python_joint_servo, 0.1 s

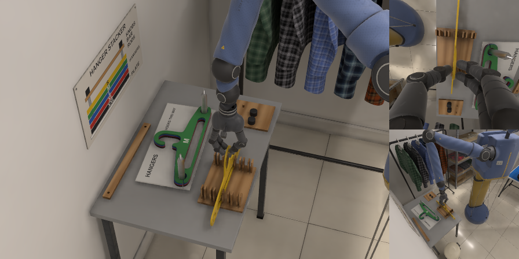R joints 16 114 -76 123 -29 -6 157, 225 -729 985, 0 0 -100, 53 -85 0, 8, tips 0 -16 176, 15 14 178, -15 14 178. Torso joints 926. Base. Camera 1211 302 2504, -45 -55 -71, -75 66 -3
arm.servo_j([0.280, 1.990, -1.330, 2.141, -0.502, -0.097, 2.744])
arm.gripper.move(0.008)
arm.move_thumb(0.000, -0.016, 0.176)
arm.move_index(0.015, 0.014, 0.178)
arm.move_middle(-0.015, 0.014, 0.178)
torso.move(0.926)
base.move(0.000, 0.000, 0.000)

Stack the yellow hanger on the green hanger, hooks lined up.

arm.gripper.move(0.005)
arm.move_thumb(0.000, -0.014, 0.176)
arm.move_index(0.015, 0.012, 0.178)
arm.move_middle(-0.015, 0.012, 0.178)
